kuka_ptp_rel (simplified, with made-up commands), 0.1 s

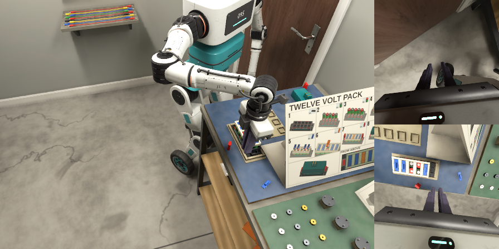R joints 105 62 -100 82 97 -95 -38, 496 -425 979, 0 0 -100, 84 -54 0, 11. L joints -1 37 -75 57 -159 22 -87, 109 331 369, 0 0 -100, 57 -82 0, 30. Torso joints 348. Base. Camera 689 -947 1672, -45 50 -74, 74 67 0

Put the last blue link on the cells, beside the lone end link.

R: PTP_REL {A1 -0.37, A2 0.03, A3 0.39, A4 -3.94, A5 -0.52, A6 -0.40, A7 -3.93}
L: PTP_REL {A1 -0.02, A2 -0.01, A3 0.02, A4 0.00, A5 -0.05, A6 0.00, A7 0.03}
